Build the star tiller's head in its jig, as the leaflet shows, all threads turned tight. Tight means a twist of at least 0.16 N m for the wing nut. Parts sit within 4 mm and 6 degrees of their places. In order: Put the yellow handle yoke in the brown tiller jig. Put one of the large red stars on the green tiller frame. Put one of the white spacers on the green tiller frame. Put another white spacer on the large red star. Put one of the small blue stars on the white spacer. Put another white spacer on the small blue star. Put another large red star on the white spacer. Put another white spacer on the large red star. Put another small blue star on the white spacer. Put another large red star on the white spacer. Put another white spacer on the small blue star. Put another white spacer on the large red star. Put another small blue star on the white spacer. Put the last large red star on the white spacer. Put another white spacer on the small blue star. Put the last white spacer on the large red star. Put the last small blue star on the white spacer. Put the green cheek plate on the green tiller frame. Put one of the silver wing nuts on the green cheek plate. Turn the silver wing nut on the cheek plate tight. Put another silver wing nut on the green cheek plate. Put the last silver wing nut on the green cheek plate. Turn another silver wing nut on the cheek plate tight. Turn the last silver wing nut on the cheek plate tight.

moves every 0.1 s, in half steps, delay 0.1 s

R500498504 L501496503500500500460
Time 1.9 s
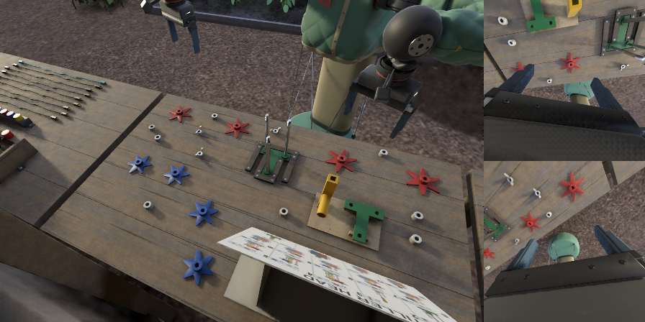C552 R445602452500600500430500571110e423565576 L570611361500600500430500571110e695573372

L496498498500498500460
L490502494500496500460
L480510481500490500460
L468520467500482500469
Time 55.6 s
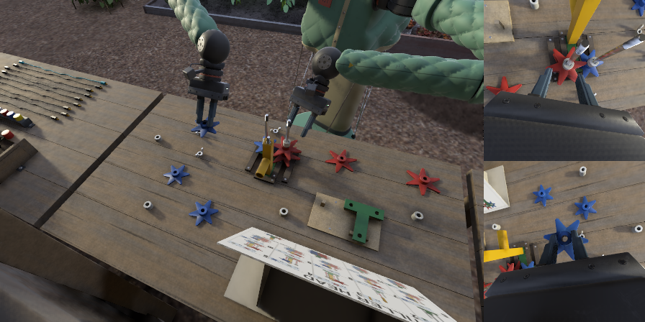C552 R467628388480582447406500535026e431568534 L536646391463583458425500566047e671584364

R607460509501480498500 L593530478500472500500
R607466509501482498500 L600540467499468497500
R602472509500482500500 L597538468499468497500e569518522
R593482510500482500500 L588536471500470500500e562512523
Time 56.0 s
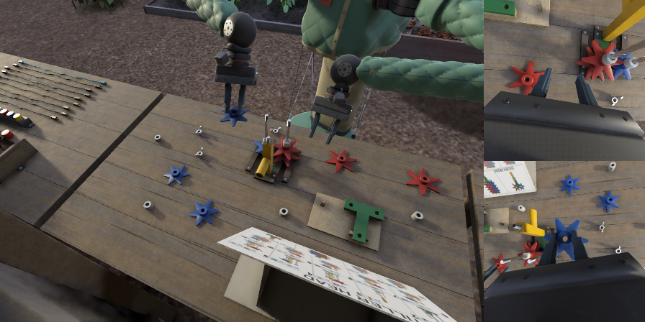C552 R490621390488583445402500522026e434563529 L557654384474583451412500547047e688589369

R582490510500484500500 L575534475500474500500e556512521
R563496509500488500500 L560530481500480500500e543510517
R551500508500492500500 L547528487500486500500
R536504506500494500500 L526530494501492498500
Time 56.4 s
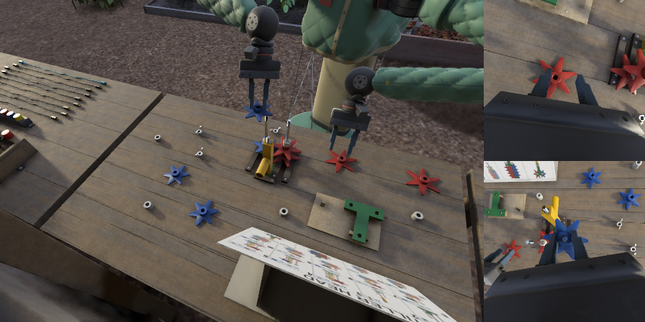C552 R505620391493583445401499512026e437562524 L571662379481583447406499533047e700591374

R526506504500496500500 L510532497498496499500
R516508504499496497500 L502526501
R509510504 L501516503
R503504503500500500500 L500504504
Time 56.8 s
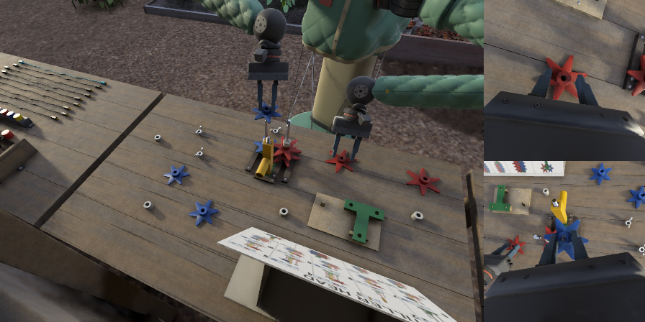C552 R509623391495583444400500510026e437564523 L572668378482583446405500531047e699593374

hold
hold
hold
R500504504 L499498502
R500514504 L499498502500500500460
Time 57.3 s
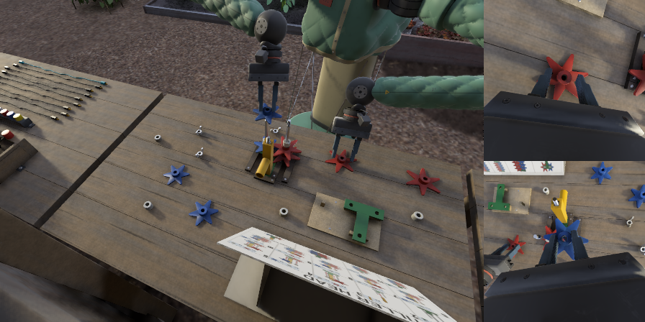C552 R510623391494583444400500510026e437564522 L572668379482583446405500531047e699593374

R501522503 L499500502500500500460
R499528502 L499500502500500500460
R501546503 L501500503500500500473
R501564503
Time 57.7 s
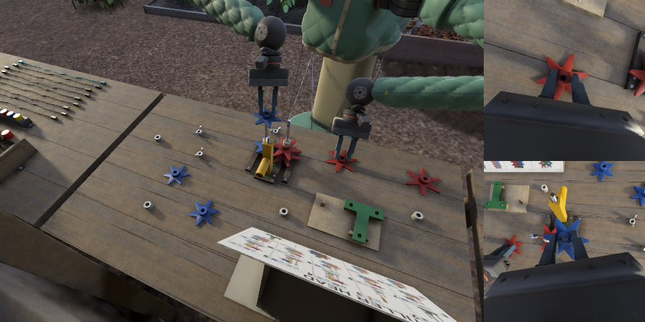C552 R509629391494583444400500510026e437569522 L572668379482583447405500531027e699593374

R501574503
R501572503 L499498502
R499558502 L499490502
R501544503e505526487 L497476503
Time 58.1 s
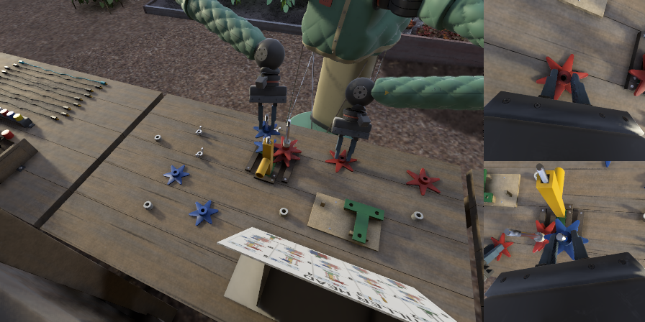C552 R510645391494583445400500510026e436578520 L572668379482583447405500531026e699593374

R501528503e504516491 L489450506500504500500
R501514503500500500520e503514493 L477430508500508500500
R499504502 L462412508500514500500e474472489
R499500502 L451406508500516500500e466468484
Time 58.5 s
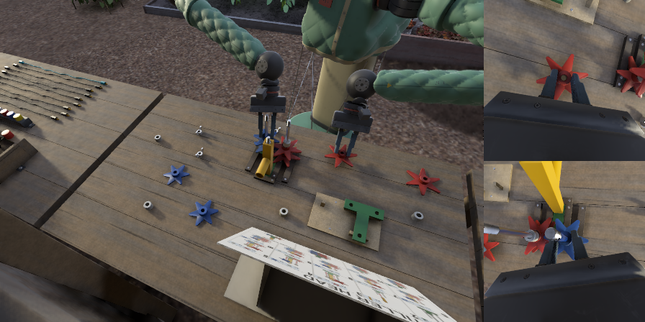C552 R510652391494583445401500510028e437580520 L569657379480583448406500535026e698589373

L447402509500518500500e460466486
R500498504 L446406510498518499500e464470483
R500484506 L442404511498520499500e457470483
R502476512 L437410511500520500500e451470482
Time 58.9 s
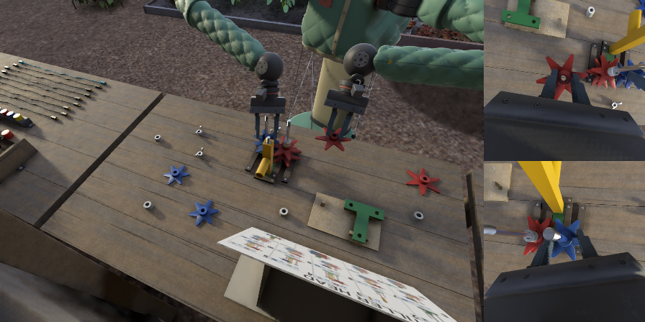C552 R510652391494583445400500510046e437579520 L557637381473583451412500548026e690582370

R505472530 L426420513500520500500e437470479
R502470548 L420436515499520502500e426476480
R484478554 L419456514499518502500e423484482
R461488547 L426478513500514500500e431488483
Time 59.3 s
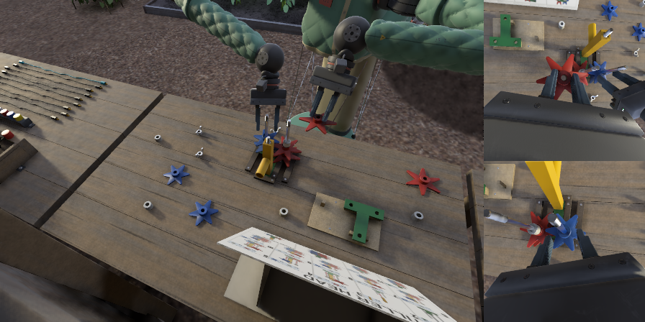C552 R509646398494583444401500510046e434576527 L541622383466583455420500560026e676575366

R433500533 L437490511500512500500
R410508519500502500500 L451498508499508502500
R397512514 L465502507499506502500
R391514512 L475506507
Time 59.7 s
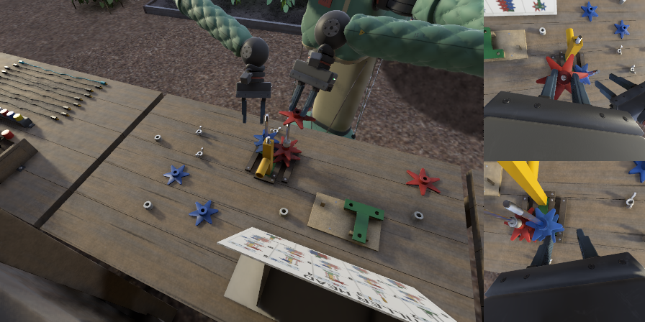C552 R493647404494583444401500511046e428577540 L528621384463583458425500567026e666574363

R391514512 L485508505500502500500
R389514513500502500500 L494510504500502500500
R395514513 L498504504
R393514513e491510537
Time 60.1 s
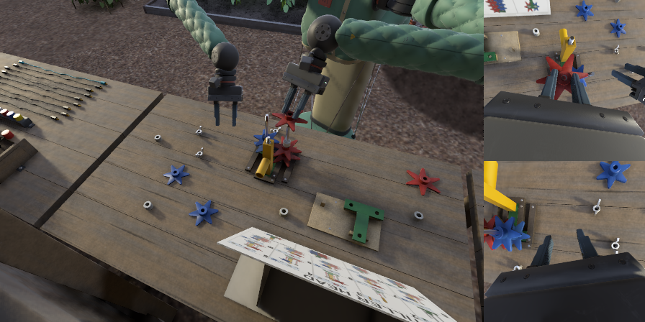C552 R470651406494583445401500511046e425580552 L525623385462583459427500568026e664575363

R391514512499502502500
R394512511
R391514512500502500500
R391514514
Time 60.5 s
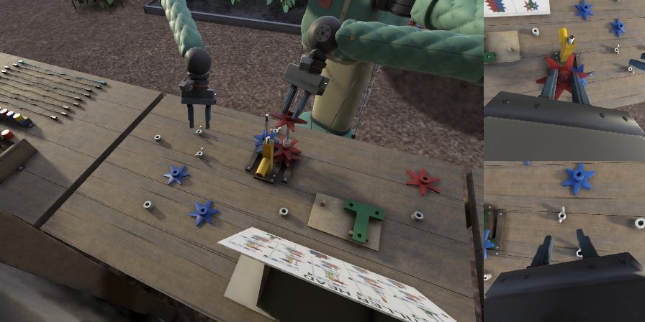C552 R446655408493583445401500512046e423582561 L525623385462583459427500568026e664576363

R393514513
R396514511500502500500e498520504
R402514512e500516500
R416512509497502501500
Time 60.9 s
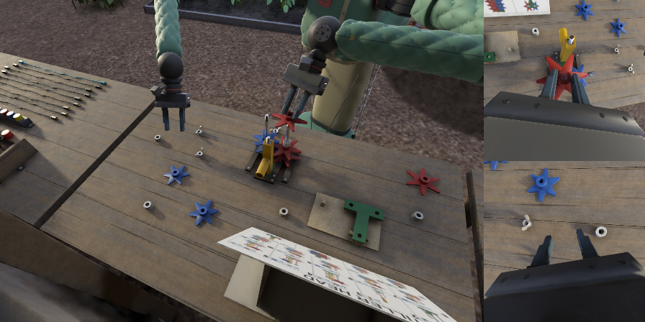C552 R422658410493583445401500513046e422584565 L525623385462583459427500568026e664575363

R432518509
R448518507
R472524506
R490528503
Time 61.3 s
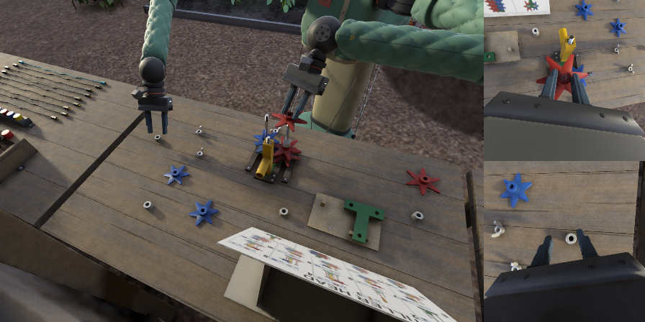C552 R409663411493583444401500514046e422588566 L525623385462583459427500568026e664575363

R497524501
R501516503
hold
hold
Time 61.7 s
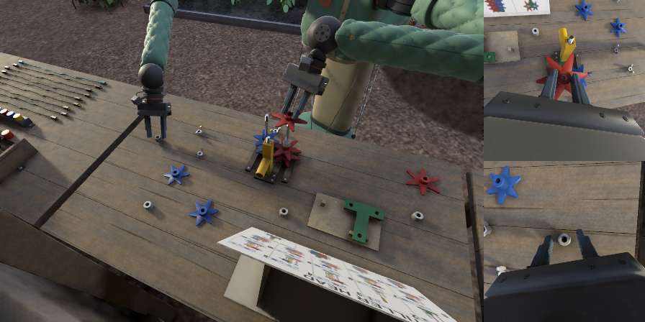C552 R408668412492583444401500514046e422590565 L525623385462583459427500568026e664575363

R502496501
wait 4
R502496501
hold
hold
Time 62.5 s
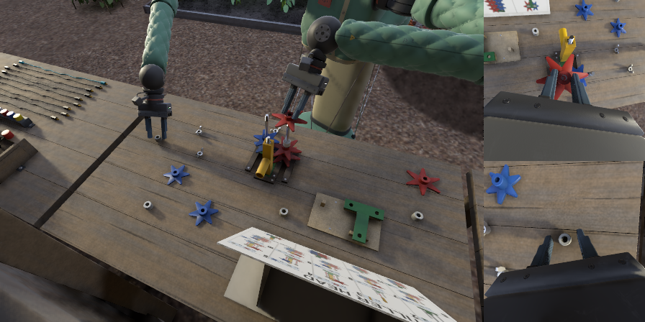C552 R408668411492583444401500514046e422590565 L525623385462583459427500568026e664575363

hold
R501498503500500500460 L502504501
R501500503500500500460 L502510501
R501500503500500500460 L502518501
R502498501500500500470 L501524503
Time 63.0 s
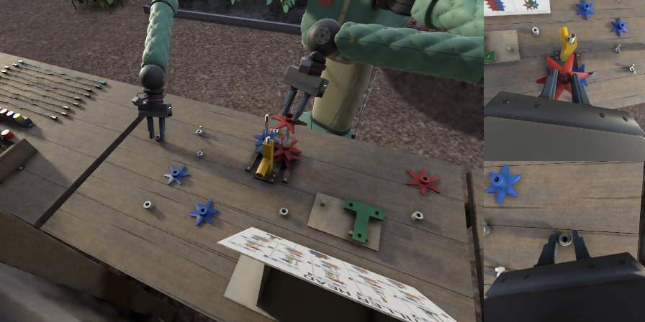C552 R408669411492583444401500514023e422590565 L525626385462583459427500568026e664577363

L501540503e488516497
L501552503
R501488503 L501560503
R506476502 L501558503
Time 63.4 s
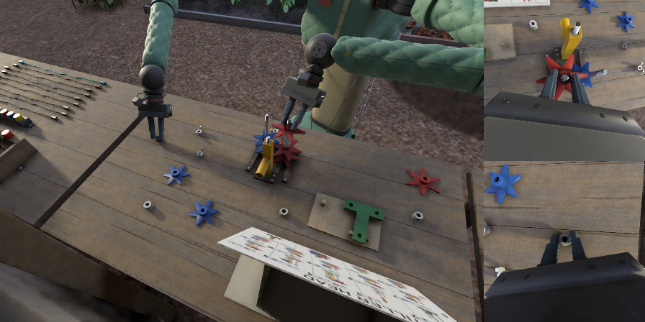C552 R408668411492583444401500514022e422590565 L525637385462583459427500568026e663581363

R522462498 L501548503
R546456493 L501534503
R570452488e504476474 L501522503e486510498
R586454485500498500500 L501512503500500500520
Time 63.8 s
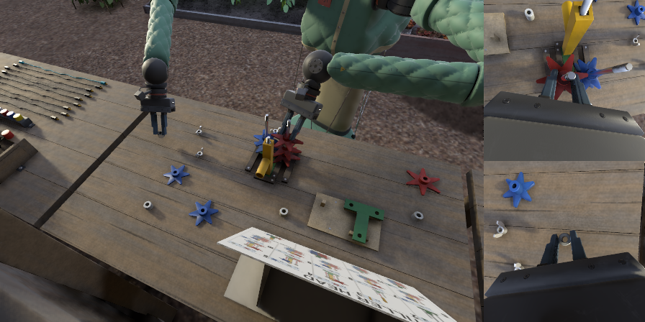C552 R417660409492583444401500514022e422585564 L525646385462583459427500568026e663585362

R591454483500496500500 L501504503
R593458484 L501502503
R594458482500498500500
R597458484 L501496503
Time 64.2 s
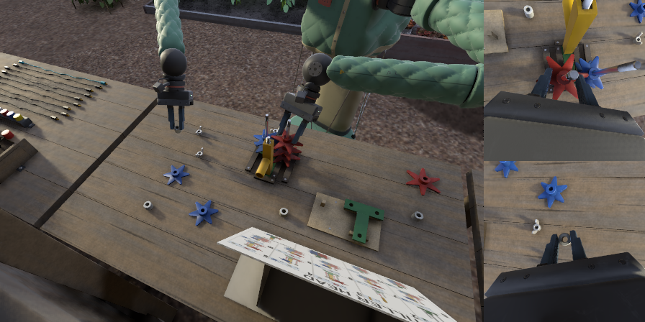C552 R438651405493583444401500512022e423580559 L525647385462583459427500568046e663585362

R593456484500498500500e510480454 L501486503
R593456484e512478451 L506478507
R593458484500496500500e513478453 L517472522
R593458484 L530470532
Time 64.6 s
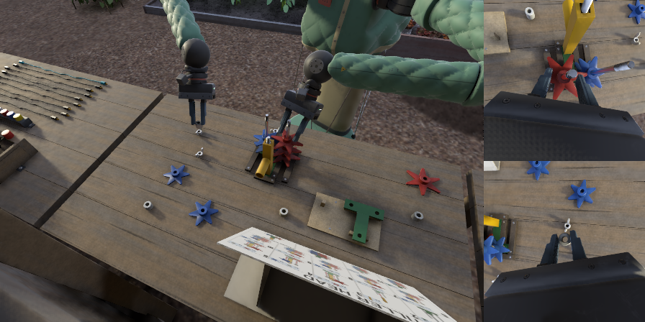C552 R458642401494583444401499510022e425573552 L527644386462583459427500568046e664584363

R595458485501498498500 L542476528e524494505
R596452483501498498500 L552484515e542494508
R593456484500498500500 L564500485500498500500e567506515
R593458484 L571510458e586512522
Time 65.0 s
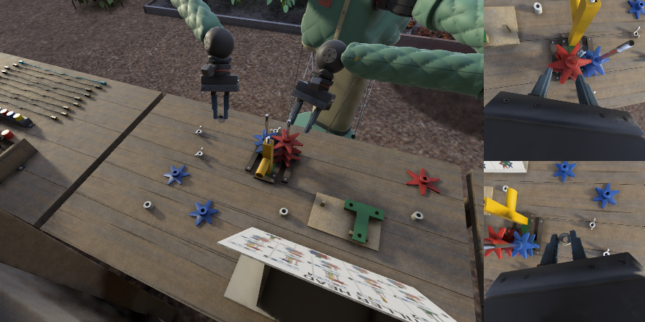C552 R478633397495583444400500509022e429567541 L538641388462583459426500568046e676583365

R591458483500498500500 L575516442500498500500e592512529
R589460484500496500500 L578516437
R579466487 L578518437498498499500
R567468490 L575516438498496499500
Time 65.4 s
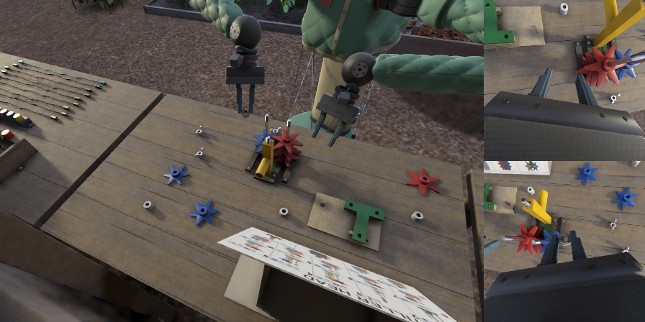C552 R498625393495583444400499507022e434562531 L555645374463583458425500567046e698586373

R552474493 L573516437
R541484495 L575518438500498500500
R532492496500498500500 L577516439500496500500
R527498498 L575516438
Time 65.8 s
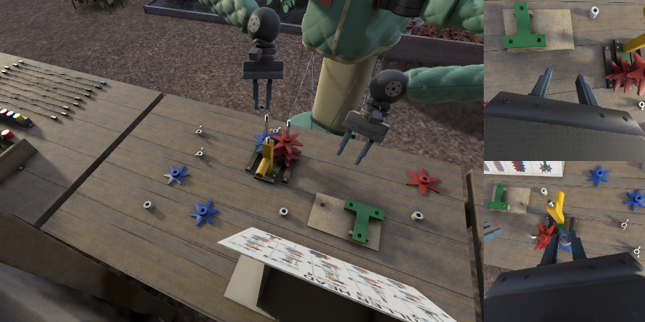C552 R508621392496583444400499507022e437559525 L572650360464583457424500565046e717588383

R515504500 L576518436
R506508500 L576516436500498500500
R501504503 L576516436500496500500
L578516437
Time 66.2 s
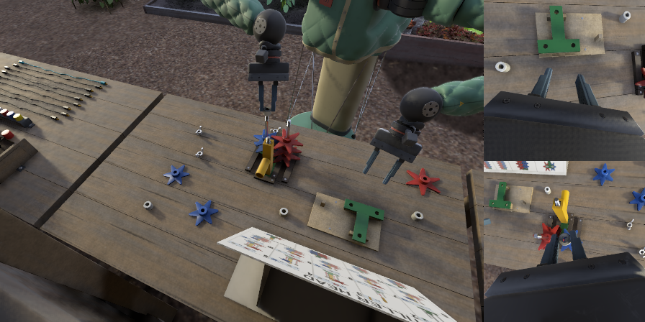C552 R510623391496583444400500506022e438560523 L589654345464583457423500563046e731588394

L574516440498498499500
L575516438498496499500
Re505506489 L566516445e523506522
L558516454500498500500
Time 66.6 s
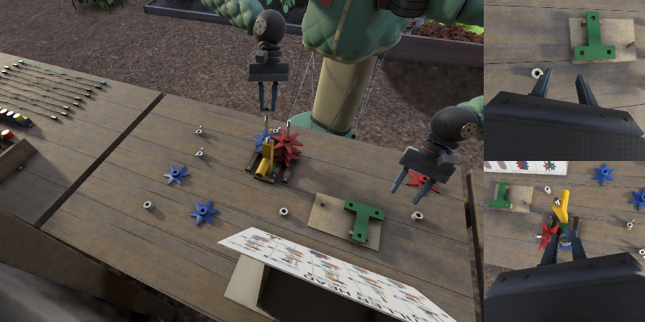C552 R510623391496583444400499506022e438560523 L605659332465583456422500562046e739588402

L542516465
L532520474500498500500
L519522486
L509526495
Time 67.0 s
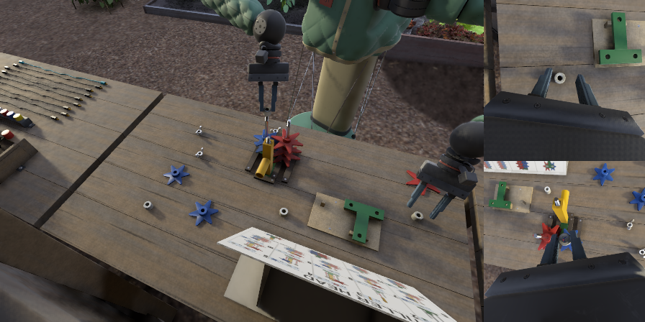C552 R510623391496583444400499506022e438560523 L612664325465583456421500561046e742589404

L501524503
L500514504
L500504504
L501498503
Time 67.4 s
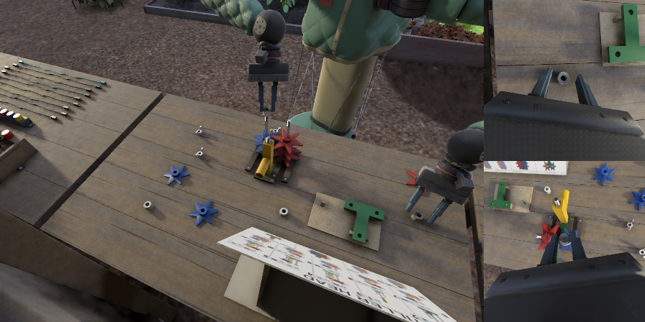C552 R510623391496583444400499506022e438560523 L612668325466583456421500561046e741589404

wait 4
R500498504
hold
R498498504
hold
hold
hold
